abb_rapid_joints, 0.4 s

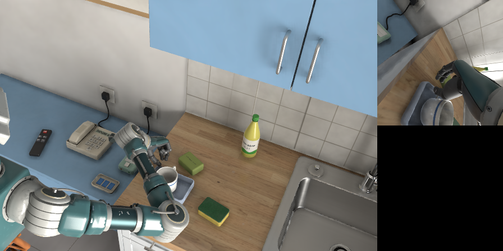R joints 52 46 -56 113 25 -96 42, 555 -215 975, -1 -40 -92, 100 -1 0, 18, tips 15 30 124, 24 63 125, 6 63 125, -10 40 66, -22 39 59. Torso joints 741. Camera -319 -710 2096, 67 30 -68, 44 -90 4
MoveAbsJ [51.6,46.2,-56.3,113.2,24.7,-96.3,41.6], vmax, fine, tool0;
g_MoveTo 18.0;
Set_thumb [14.9,30.1,124.2];
Set_index [23.7,63.1,125.3];
Set_middle [6.0,63.2,125.5];
Set_ring [-9.9,40.4,65.7];
Set_little [-21.6,39.4,59.5];
Set_torso [741.4];

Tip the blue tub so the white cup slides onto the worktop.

MoveAbsJ [47.2,46.8,-57.7,110.5,20.9,-90.5,43.0], vmax, fine, tool0;
g_MoveTo 8.6;
Set_thumb [14.9,35.1,124.2];
Set_index [23.7,58.2,125.3];
Set_middle [6.0,58.0,125.5];
Set_ring [-10.0,40.3,64.9];
Set_little [-21.4,39.4,59.6];
